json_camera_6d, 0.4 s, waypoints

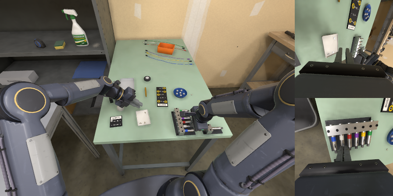R 240 141 710, -2 46 89, -5 -89 46, 2. L -45 39 730, 70 42 57, 71 -53 -47, 10. Base. Camera 668, 0 -67 -74
{"right": {"position": [0.240, 0.141, 0.710], "rotation": [-0.998, 0.039, -0.039, -0.053, -0.887, 0.458], "gripper": 0.002}, "left": {"position": [-0.045, 0.039, 0.730], "rotation": [-0.107, -0.732, 0.673, 0.705, -0.532, -0.468], "gripper": 0.010}, "base": [0.000, 0.000, 0.000]}

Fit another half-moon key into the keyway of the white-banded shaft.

{"right": {"position": [0.241, 0.144, 0.712], "rotation": [-0.999, 0.037, -0.029, -0.046, -0.876, 0.481], "gripper": 0.000}, "left": {"position": [-0.045, 0.039, 0.730], "rotation": [-0.106, -0.733, 0.672, 0.705, -0.532, -0.469], "gripper": 0.010}, "base": [0.000, 0.000, 0.000]}
